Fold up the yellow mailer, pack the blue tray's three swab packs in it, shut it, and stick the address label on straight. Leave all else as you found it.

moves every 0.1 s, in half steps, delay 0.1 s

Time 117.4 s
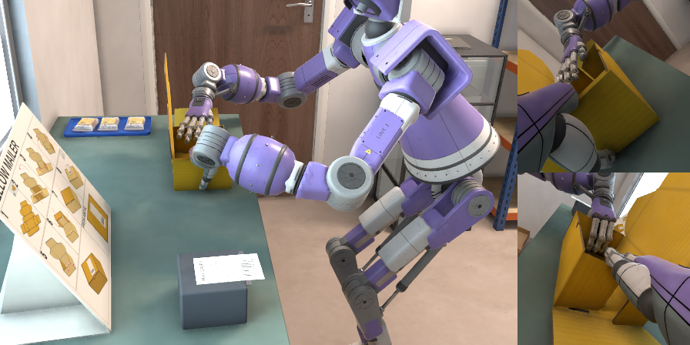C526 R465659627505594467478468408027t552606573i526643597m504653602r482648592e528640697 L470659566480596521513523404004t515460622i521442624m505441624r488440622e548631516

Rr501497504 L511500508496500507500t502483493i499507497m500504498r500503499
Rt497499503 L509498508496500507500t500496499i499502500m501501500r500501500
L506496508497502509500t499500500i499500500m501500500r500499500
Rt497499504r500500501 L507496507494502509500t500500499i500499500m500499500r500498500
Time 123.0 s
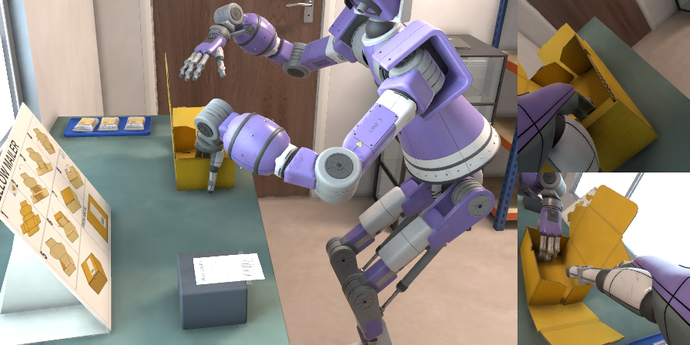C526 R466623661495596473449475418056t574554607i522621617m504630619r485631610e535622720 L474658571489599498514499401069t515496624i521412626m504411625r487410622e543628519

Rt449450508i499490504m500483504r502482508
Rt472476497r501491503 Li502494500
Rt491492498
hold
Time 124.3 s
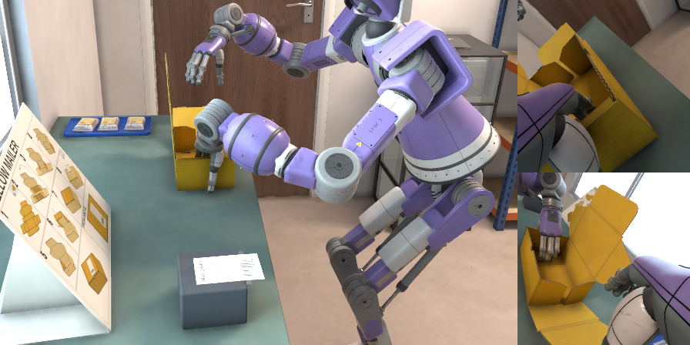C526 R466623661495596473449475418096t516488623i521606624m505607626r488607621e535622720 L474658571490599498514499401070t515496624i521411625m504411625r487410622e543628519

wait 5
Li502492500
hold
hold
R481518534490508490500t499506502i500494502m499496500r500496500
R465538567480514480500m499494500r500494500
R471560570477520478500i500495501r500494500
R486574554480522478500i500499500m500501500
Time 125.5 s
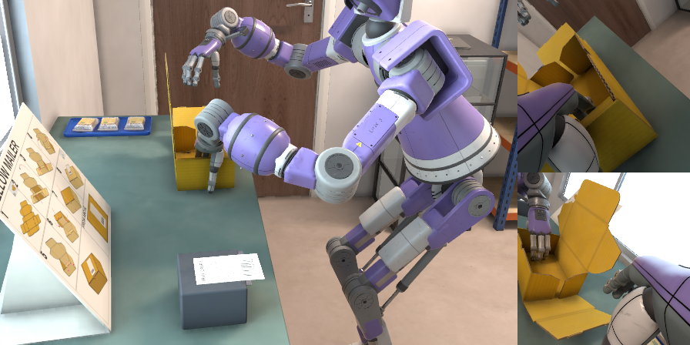C526 R463628669501593464441472424093t515493625i521600626m504602625r488602621e537623721 L474658571489599498514499401070t515496624i521411625m504411625r487410622e543628519

R496582535486520480500t500506501i500497500m501500500
R499584518490516485500t500500499i501500500m500498500
R501576496494508492500t500504501i500497501m500498500
R504564479t500507501i500495501m500497500
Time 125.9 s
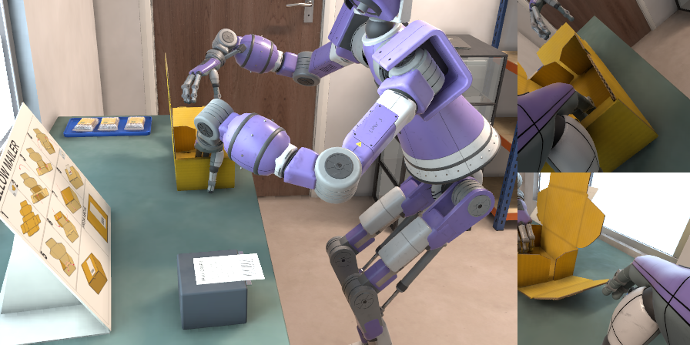C526 R463644675508589454428473436088t515496625i521598626m504601625r488600621e543629721 L474658571489599498514499401070t515496624i521411625m504411625r487410622e543628519

R504524467501494507500t500505501i500497500
R502486463504488513500t500496500i500504500m500501500r500502500
R498466465507482515500t500489498i500509499m500504500r500503500
R498466467510478518500i500506499m500503500 Li501491500
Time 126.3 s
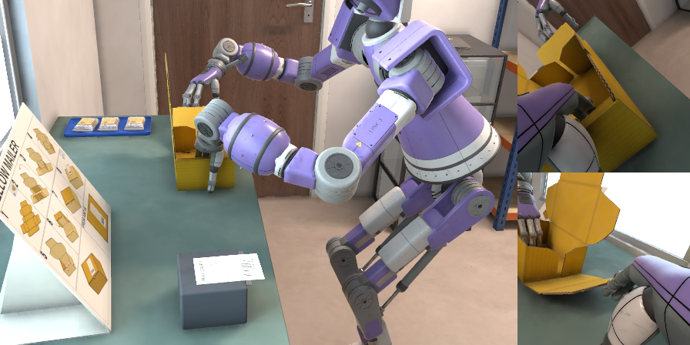C526 R464647668505590456433470432087t515497626i521599626m504600626r488601621e545633719 L474658571489599498514499401070t515496624i521411625m504411625r487410622e543628519

R495466470512476520500t500494499i500505499m500504500r500503500
R494466472513474521500t500496499r500503500
R493468473513474521500t500496499i500503499m500503500r500503500
R491470472514474520500
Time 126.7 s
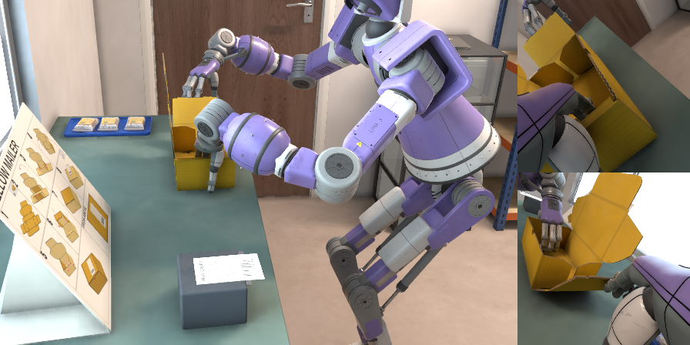C526 R463640662499594465452468418096t515489623i521603625m504605626r488605621e539630717 L474658571490599498514499401070t515496624i521411626m504411625r487410622e543628519

R491474469516474518500
R491476466519474518500
R491478463519474518500 Li502491499
R491478463517474517500
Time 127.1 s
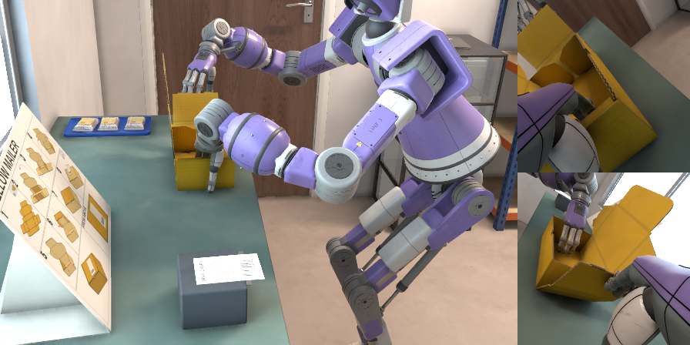C526 R461634656491597476473474407096t515487623i521606624m504606626r488607621e531627713 L474658571490599498514499401070t515496624i521411626m504411625r487410622e543628519

R491478460519472515500 Li502491498
R491480458519472513500
R490480453519470513500m500501499
R491482452517472511500
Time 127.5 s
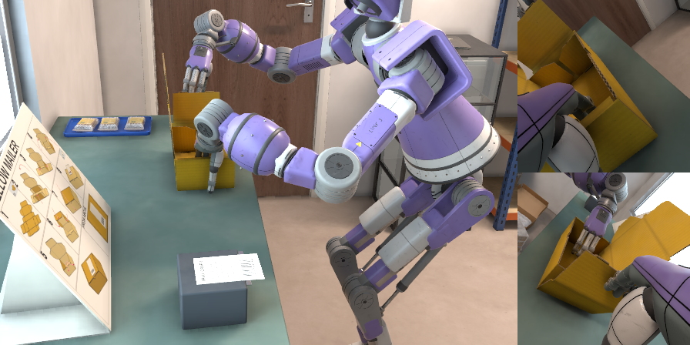C526 R460629648484598487495486401096t515487623i521606624m504606626r488607621e522623707 L474658571490599497514499401070t515496624i521411625m504411625r487410622e543628519

R494486446516474510500 L501528501i501491500
R498492442514478511500
R501498442511484511500t500501500
R504504445506490511500m500499500r500499500
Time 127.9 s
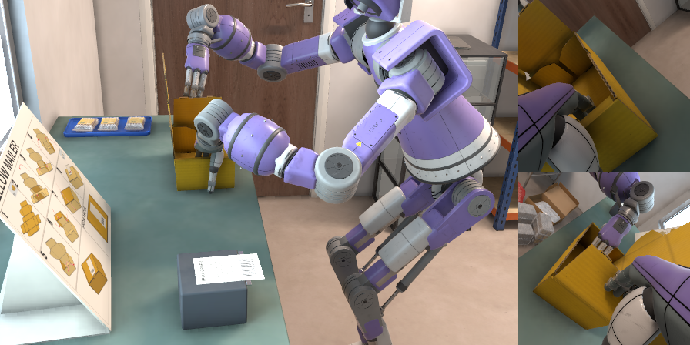C526 R459626636478597495514498401096t515488623i521605624m504607625r488607621e513619698 L474658571489599498514499401070t515496624i521411625m504411625r487410622e543628519

R505512452502494510500i500499500
R505516460499498510500t500503501i500498501m500496501r500497500
R504520470499500507500r500497500
R501522476497500506500t500504501i500498500m500497500r500497500 Li501491500
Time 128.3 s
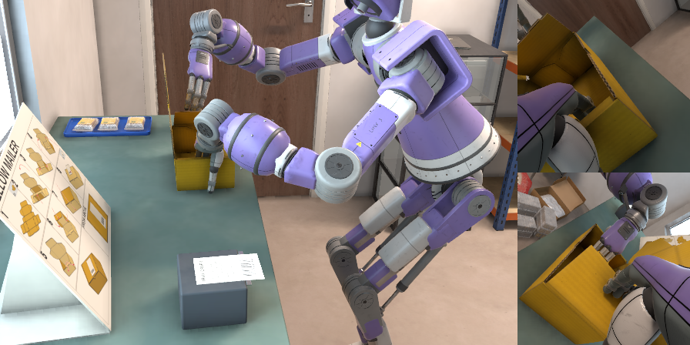C526 R460628627471595495517501401096t515490623i521601626m504604625r488604621e512620694 L474658571489599498514499401070t515496624i521411625m504411625r487410622e543628519

R498522479497500506500t500505501m501500500r500497500
R498522479499500504500t500511502i500497501m500498500r500495500
R498522482500502506500t500522502i500491501m500494500 Li502491500
R498522484500500506500t501522501i500490501r500496500
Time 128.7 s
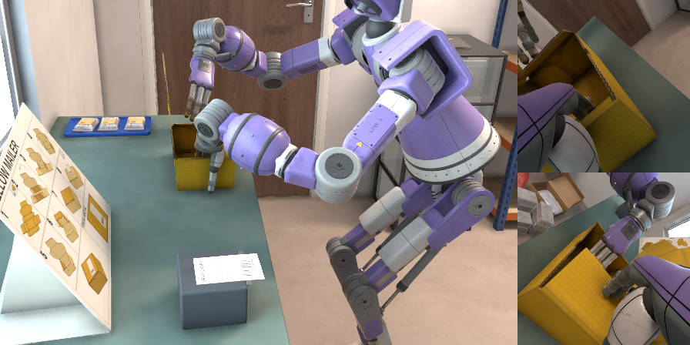C526 R460632622467594494517500401085t515499625i521597627m504601625r488599621e513623692 L474658571489599498514499401070t515496624i521411625m504411625r487410622e543628519

R498524487500500506500t501526499i499486501m500492501r500497500
R497524489499500504500t501521496i500486499m500491500r500496500
R497522492499500504500t500510497m500489499
R497522492500500506500t499481499i501502497m500493499r500491500
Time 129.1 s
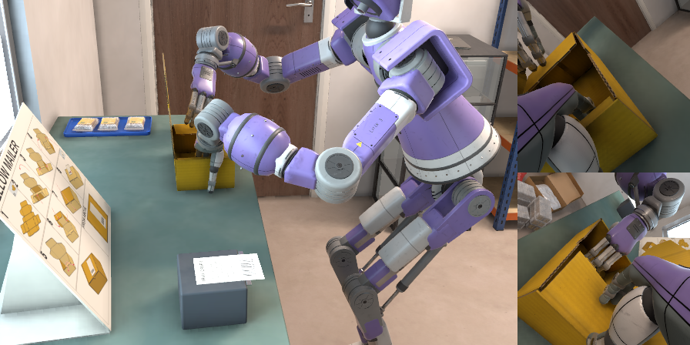C526 R461636619463593493517500401041t516529624i520581627m504590626r488595621e514626692 L474658571489599498514499401070t515496624i521411626m504411625r487410622e543628519

R497524492499500507500t499473501i501513498m500502500r500497500
R497524494499500507500i501515499
R497518497t500490500i500511499
Ri500506499
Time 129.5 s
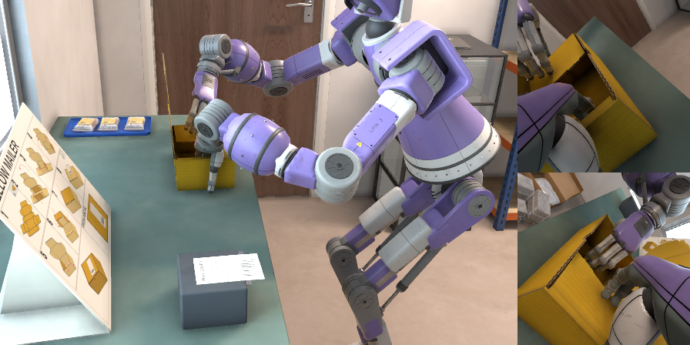C526 R460640618459591493517500401071t515505624i521592625m504590625r488591621e516629692 L474658571489599498514499401070t515496624i521411626m504411625r487410622e543628519

hold
Ri501500500
Ri501498501 Li502491499
Ri501497501
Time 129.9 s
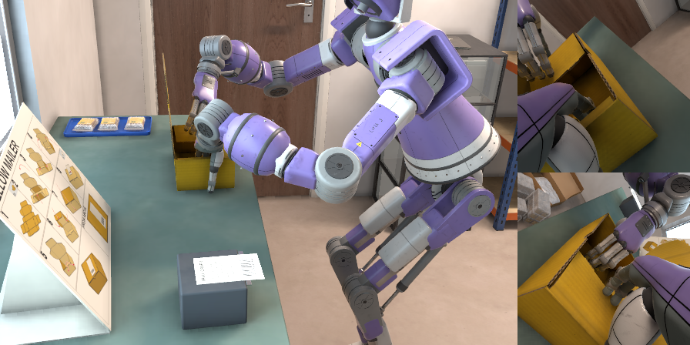C526 R460640618459591493517500401075t515503624i521596624m504590625r488591621e517629692 L474658571489599498514499401070t515496624i521411626m504411625r487410622e543628519

R497504500i500496501
R496506501i500496501
Ri500496501
Ri500496501
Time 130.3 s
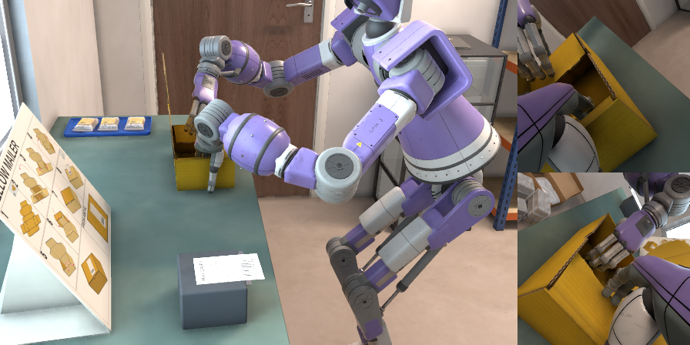C526 R460641618459591493517500401074t515503624i521593625m504590625r488591621e517630692 L474658571489599498514499401070t515496624i521411626m504411625r487410622e543628519

Li501491499
Ri500497500
hold
R497506500499500501500i500501500r500498500
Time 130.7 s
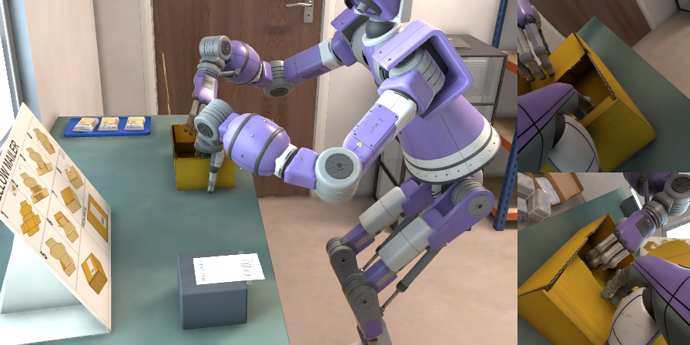C526 R460641618459591493517500401072t515503624i521590626m504590625r488591621e517630692 L474658571489599498514499401070t515496624i521411625m504411625r487410622e543628519

R497516500499500504500t500507500i500498500m500498500
R497526500497500506500t501516500i500493500m500495500r500496500
R496530499499500507500t501527498i500485500m500491500
R496528501499500504500t501526496i500483499m500490499r500495500
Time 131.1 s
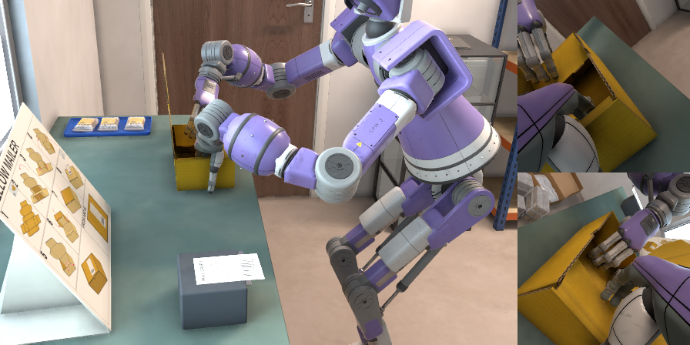C526 R460644617456589491517499402058t516514625i521586625m504587625r488588621e518631693 L474658571489599498514499401070t515496624i521411625m504411625r487410622e543628519

R497524503499498499500t499492500i500499500m500498500 Li502491499
R497522503499498496500t500488501i500502500m500500501r500495500
R497522503500498494500t501486501m500501501
R497520503500500492500t500499500i500498500m500497500r500496500
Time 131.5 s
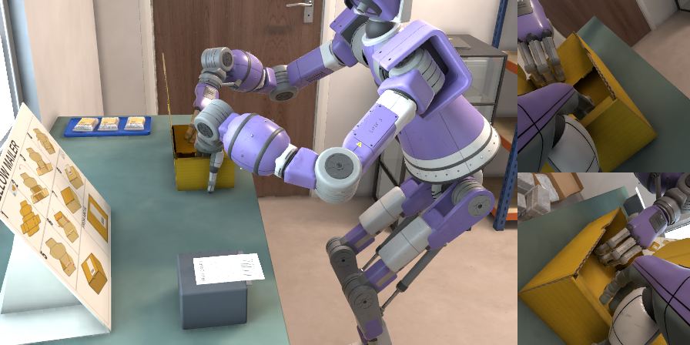C526 R460648618456589490518498402054t515513625i521582625m504582626r488583621e521634694 L474658571489599498514499401070t515496624i521410625m504411625r487410622e543628519

R497520506500500492500t500503500i501497500
R497520506501500490500t500505500i501500500m500495500r500496500
R500520506504500484500t500505500 Li502492500
R503520506505500477500t500507499i500495499m500499499r500495500
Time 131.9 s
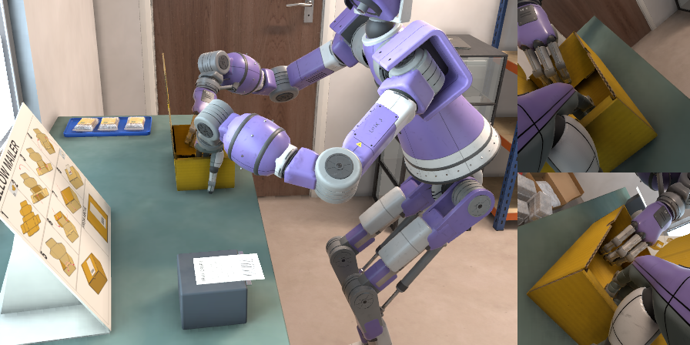C526 R460652619462592490518497402050t515514625i521581625m504577626r488578621e521634694 L474658571489599498514499401070t515496624i521410625m504411625r487410622e543628519

R503520506507500473500i500495500
R501518507507500476500t500506499i500493500m500497499r500495500
R500514506505500483500 Li501492500
R500508503504502490500t500503500i500495500m500497500r500497500
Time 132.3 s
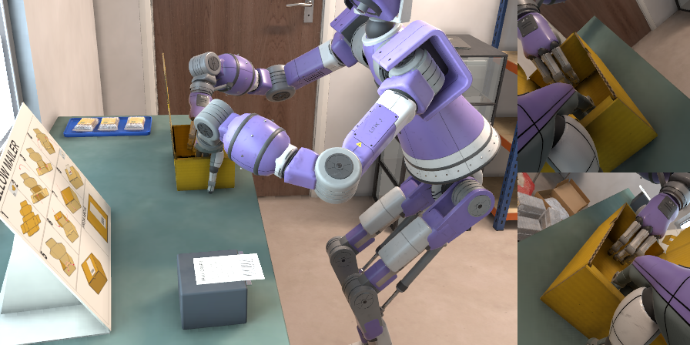C526 R462656620479598494517498402040t515522624i521577625m504576625r488573621e518632691 L474658571489599498514499401070t515496624i521410625m504411625r487410622e543628519

R501508504504502493500t500504499i500495499m500496500r500497500
R500508506503500494500t500505499i500495499m500496500r500497500
R499506504504500496500t500506499i500494499m500496500r500497500
Rt500506500i500494500m500496500r500499500
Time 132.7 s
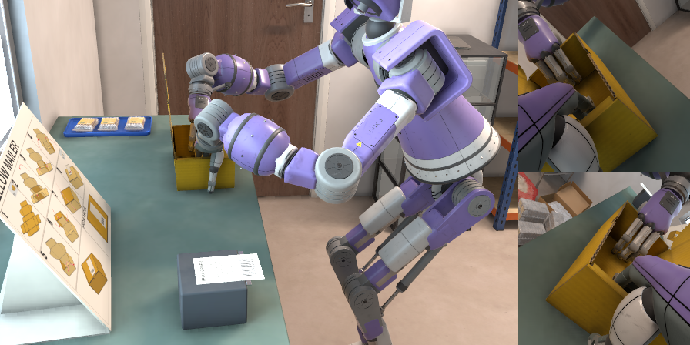C526 R463657621484599497517499401031t515527623i521573625m504572625r488570621e517632690 L474658571489599498514499401070t515496624i521411625m504411625r487410622e543628519

R497504506t501506499i500493499r500499500
R497504509503500500500t501507499i500492499m500495499r500498500
Rt501508498i500491498m500494499 Li502493500
Rt501509498i500491499
